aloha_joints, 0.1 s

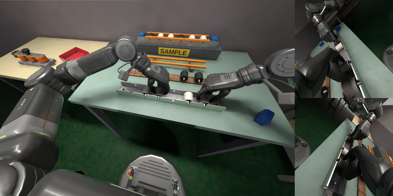R joints 83 56 -62 110 111 -71 -40, 443 -147 34, 2 10 -99, 0 100 10, 20, tips 16 22 124, 16 69 125, 6 45 63, -10 43 56, -22 42 51. L joints 89 41 -69 110 103 -66 -25, 443 43 35, 1 -10 -100, -1 100 -10, 19, tips 15 -23 124, 15 -70 125, 7 -44 63, -10 -42 56, -22 -42 51. Torso joints 169. Base. Camera 163 19 388, 55 17 -82, 23 -97 -4
[1.548, 0.723, -1.206, 1.915, 1.790, -1.149, -0.438, 0.20, 0.015, -0.023, 0.124, 0.015, -0.070, 0.125, 0.007, -0.044, 0.063, -0.010, -0.042, 0.056, -0.022, -0.042, 0.051, 1.457, 0.975, -1.089, 1.922, 1.943, -1.247, -0.698, 0.21, 0.016, 0.022, 0.124, 0.016, 0.069, 0.125, 0.006, 0.045, 0.063, -0.010, 0.043, 0.056, -0.022, 0.042, 0.051, 0.169, 0.000, 0.000, 0.000]

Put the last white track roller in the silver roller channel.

[1.550, 0.722, -1.204, 1.915, 1.792, -1.152, -0.438, 0.05, 0.016, -0.027, 0.123, 0.016, -0.065, 0.124, 0.007, -0.044, 0.063, -0.010, -0.043, 0.056, -0.021, -0.041, 0.051, 1.458, 0.975, -1.089, 1.922, 1.944, -1.249, -0.698, 0.06, 0.016, 0.026, 0.124, 0.016, 0.064, 0.124, 0.006, 0.045, 0.063, -0.010, 0.043, 0.056, -0.022, 0.042, 0.051, 0.169, 0.000, 0.000, 0.000]
